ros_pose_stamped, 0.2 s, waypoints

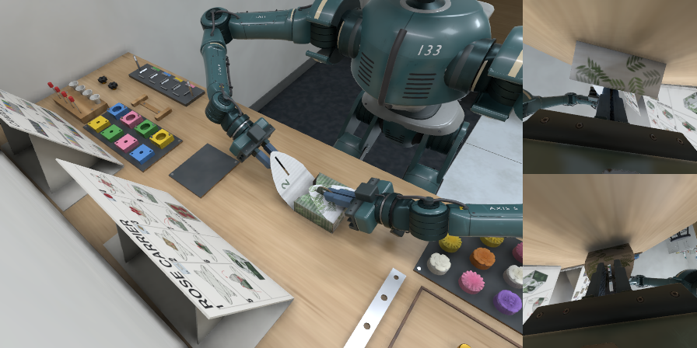R 403 -124 55, -1 87 -50, -100 -1 1, 17. L 406 22 58, 0 -93 -37, 100 1 -1, 3. Base. Camera 806 226 659, -45 -47 -76, -64 76 -9
right_pose: {position: {x: 0.4033, y: -0.1244, z: 0.0552}, orientation: {x: -0.613, y: 0.612, z: 0.357, w: 0.351}}
right_gripper: {position: 0.0167}
left_pose: {position: {x: 0.4055, y: 0.0222, z: 0.0585}, orientation: {x: 0.582, y: 0.589, z: -0.397, w: 0.397}}
left_gripper: {position: 0.0026}
base: {forward: 0.0000, left: 0.0000, turn_left: 0.000}

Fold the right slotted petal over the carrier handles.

right_pose: {position: {x: 0.4034, y: -0.0939, z: 0.0527}, orientation: {x: -0.614, y: 0.615, z: 0.353, w: 0.345}}
left_pose: {position: {x: 0.4056, y: 0.0223, z: 0.0578}, orientation: {x: 0.582, y: 0.589, z: -0.397, w: 0.396}}
left_gripper: {position: 0.0000}
